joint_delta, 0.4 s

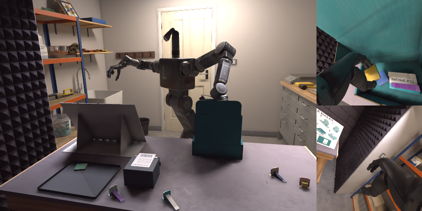R joints 69 90 -54 132 65 -48 39, 425 -299 1204, 41 11 -91, 87 24 42, 57, tips 15 10 124, 24 83 126, 7 83 125, -10 40 67, -21 39 59. L joints 10 115 -61 88 70 -29 88, 223 765 1000, 0 1 -100, -27 -96 -1, 45, tips 14 -13 124, 23 -73 125, 6 -73 125, -10 -43 56, -22 -42 50. Torso joints 390. Base. Camera 1011 1492 1414, -48 -84 -24, -87 50 -4

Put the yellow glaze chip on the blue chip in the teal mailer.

R500501500500501501499501t500500500i500500500m500500500r500500500l500500499 L503407476456372505598485t501484498i499507499m500507498r500501500l501501501 B500500500
